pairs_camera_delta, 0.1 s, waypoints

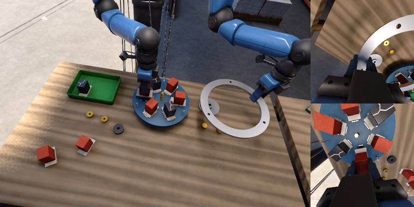R -42 -73 678, -8 54 83, -13 82 -55, 35. L 416 -27 653, -8 54 84, -92 28 -27, 29. Base. Camera 673, 8 -55 -83

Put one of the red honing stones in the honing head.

R: position x=-2 y=+3 z=+7 rotation rx=-1.9 ry=-1.5 rz=+0.8 grip=-11 | L: position x=-1 y=-2 z=-1 rotation rx=-0.3 ry=-0.2 rz=+0.0 grip=-11 | base forward=+0 left=+0 turn_left=+0.0
